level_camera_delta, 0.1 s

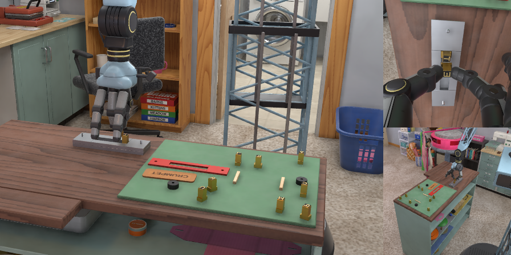R -186 485 1319, 0 100 -6, -24 -6 -97, 8, tips 0 -17 175, 30 95 177, 0 14 177, -30 95 176. Camera 1359, 1 35 94, 100 -3 0

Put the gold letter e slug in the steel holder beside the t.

R500506500500500500492t500511496i500500500m500483493r500500500
